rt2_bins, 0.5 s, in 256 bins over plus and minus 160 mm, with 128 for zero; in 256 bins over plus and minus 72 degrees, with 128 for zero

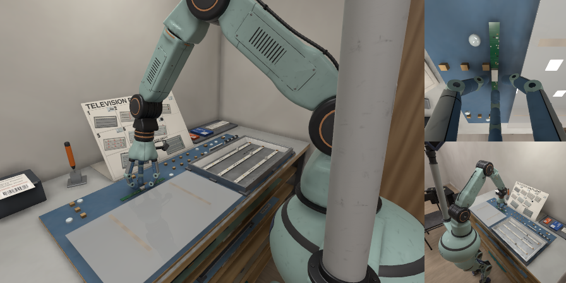R 481 156 38, 0 19 -98, -86 50 10, 26, tips 0 -21 147, 18 11 147, -18 11 147. Base. Camera -83 498 440, 58 -73 -37, -78 -62 1

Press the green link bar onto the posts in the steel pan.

0 128 128 120 128 127 128 207 128 128 128 128 128 128 128 128 128 128 128 128
